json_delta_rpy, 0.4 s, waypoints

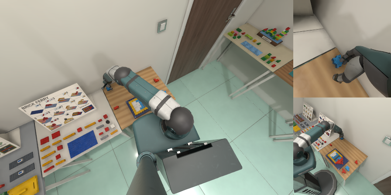R 616 365 61, -18 -11 -98, 83 52 -21, 48, tips 15 15 124, 21 78 125, 4 78 125. Base. Camera -2 157 994, 40 -11 -91, -27 -96 0

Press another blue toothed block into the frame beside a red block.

{"arm": {"position": {"x": 0.3, "y": 0.5, "z": -7.3}, "rotation": {"roll": 0.1, "pitch": -0.2, "yaw": 0.0}, "thumb": {"thumb_x": 0.2, "thumb_y": 0.3, "thumb_z": 0.0}, "index": {"index_x": 0.0, "index_y": 0.3, "index_z": 0.0}, "middle": {"middle_x": 0.0, "middle_y": 0.4, "middle_z": 0.0}}, "base": {"forward": -0.1, "left": 0.0, "turn_left": 0.0}}
